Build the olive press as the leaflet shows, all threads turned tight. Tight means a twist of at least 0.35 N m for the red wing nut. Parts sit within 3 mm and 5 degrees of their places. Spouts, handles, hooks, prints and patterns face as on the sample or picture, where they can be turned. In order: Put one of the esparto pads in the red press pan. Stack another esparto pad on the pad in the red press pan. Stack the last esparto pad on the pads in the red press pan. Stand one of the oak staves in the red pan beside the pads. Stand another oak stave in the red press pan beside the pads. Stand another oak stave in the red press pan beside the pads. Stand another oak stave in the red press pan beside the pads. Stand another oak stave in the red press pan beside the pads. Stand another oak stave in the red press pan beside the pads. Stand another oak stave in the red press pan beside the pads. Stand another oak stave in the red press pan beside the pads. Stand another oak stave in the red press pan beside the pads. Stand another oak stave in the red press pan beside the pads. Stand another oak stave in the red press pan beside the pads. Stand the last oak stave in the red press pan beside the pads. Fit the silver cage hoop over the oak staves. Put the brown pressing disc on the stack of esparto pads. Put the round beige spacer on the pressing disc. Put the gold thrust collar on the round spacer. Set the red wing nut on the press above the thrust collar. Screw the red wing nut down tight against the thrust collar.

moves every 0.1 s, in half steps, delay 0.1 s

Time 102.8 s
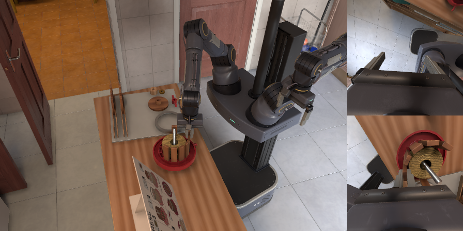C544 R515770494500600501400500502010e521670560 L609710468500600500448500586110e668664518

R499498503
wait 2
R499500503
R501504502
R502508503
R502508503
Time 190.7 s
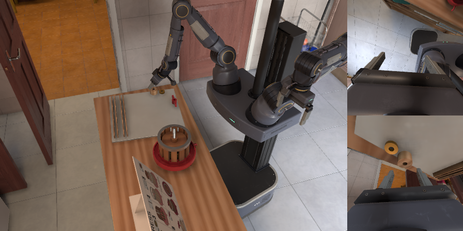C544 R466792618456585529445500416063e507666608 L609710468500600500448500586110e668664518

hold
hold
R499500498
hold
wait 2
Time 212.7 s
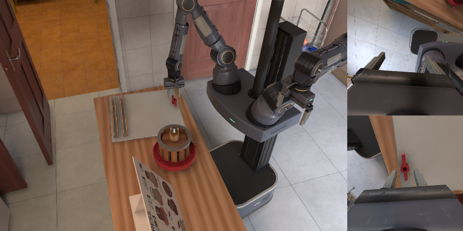C544 R498795594500600500402500479047e513662613 L609710468500600500448500586110e668664518

R503538501500498500500
R502546499
R500538500
R501522502
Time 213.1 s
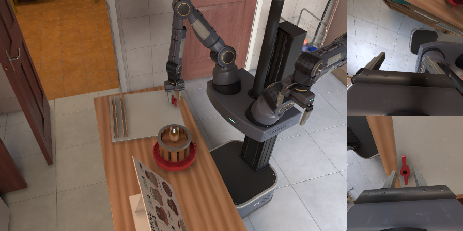C544 R498801594500600500402500478047e507666607 L609710468500600500448500586110e668664518

R501510502
hold
hold
R503500501500498500460
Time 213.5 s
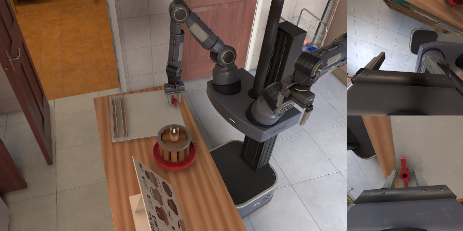C544 R498804594500600500402500478047e504668604 L609710468500600500448500586110e668664518

R503500501500498500460
R501500502500500500460
hold
hold
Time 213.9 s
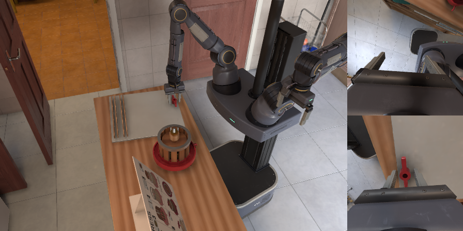C544 R498804594500600500403500478047e504668604 L609710468500600500448500586110e668664518

R502498499500500500466
hold
hold
R501498502
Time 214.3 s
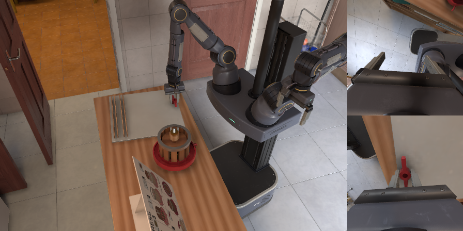C544 R498805594500600500403500478028e504668603 L609710468500600500448500586110e668664518

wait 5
R501470495
R500442484
R502432455500498500500
R504438426
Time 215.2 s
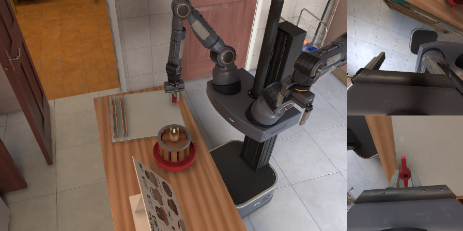C544 R497799592500600500402500478028e509664608 L609710468500600500448500586110e668664518

R502440407500498500500
R501444402
R501446405500498500500
R499446406
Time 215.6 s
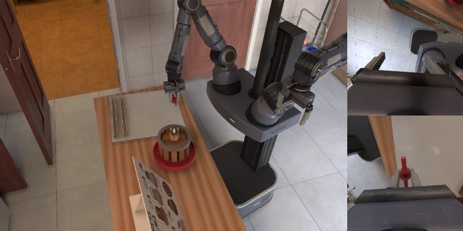C544 R498786574500600501403500476028e516659607 L609710468500600500448500586110e668664518

R500446403498498501500
R502448407
R502446407500498500500
R502446407
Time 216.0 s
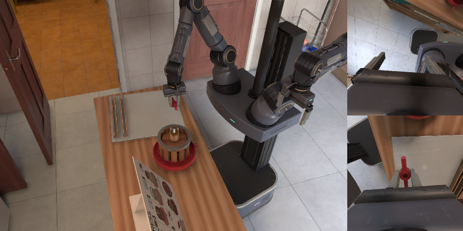C544 R498775554499600500403500475028e519657601 L609710468500600500448500586110e668664518

R502446404497498499500
R502448407497498499500
R500446408500498500500
R501446405
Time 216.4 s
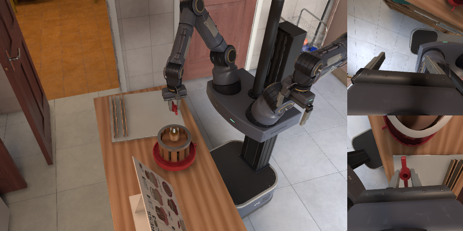C544 R498764534500600500403500474028e519658593 L609710468500600500448500586110e668664518

R502450407498498501500
R502454404498498501500
R500464401500498500500
R500480403500498500500
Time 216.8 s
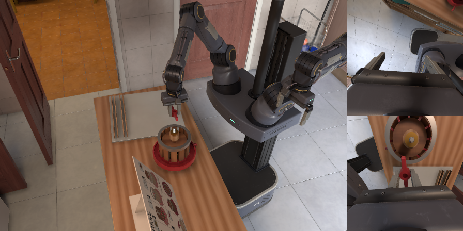C544 R498753512500600500404500472028e518661580 L609710468500600500448500586110e668664518

R501502421498498501500
R501520449
R501516478
R500504496
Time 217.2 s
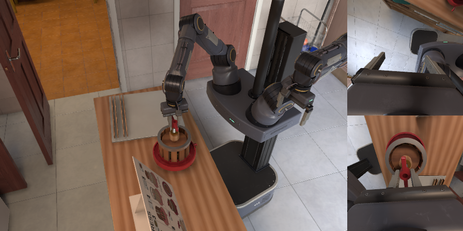C544 R498753495500600501404500471028e517668567 L609710467500600500448500586110e668664518

hold
hold
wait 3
R501496506
hold
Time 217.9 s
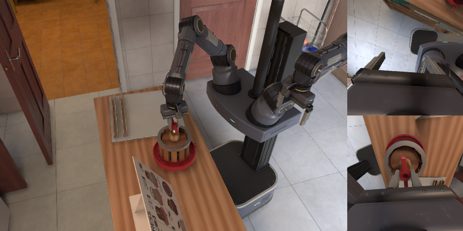C544 R497754495500600500404500471028e517669566 L609710468500600500448500586110e668664518

hold
hold
R501498502
R501500502
R502504503
